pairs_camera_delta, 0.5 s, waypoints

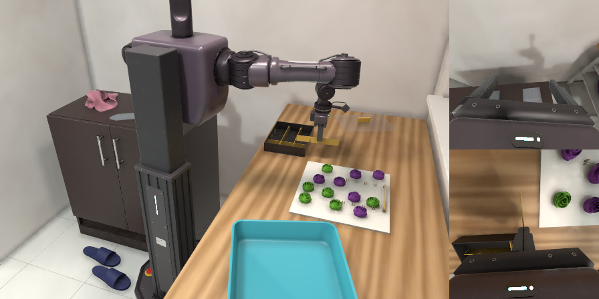R 394 -49 1551, 3 88 48, -33 46 -82, 1. L -163 -398 1933, 24 23 94, 88 35 -31, 110. Base. Camera 809, -2 -88 -48

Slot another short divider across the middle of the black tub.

R: position x=-86 y=-56 z=+138 rotation rx=+0.1 ry=+1.4 rz=+1.0 grip=-1 | L: position x=-1 y=-1 z=+0 rotation rx=+0.1 ry=+0.0 rz=+0.0 | base forward=+0 left=+0 turn_left=+0.0
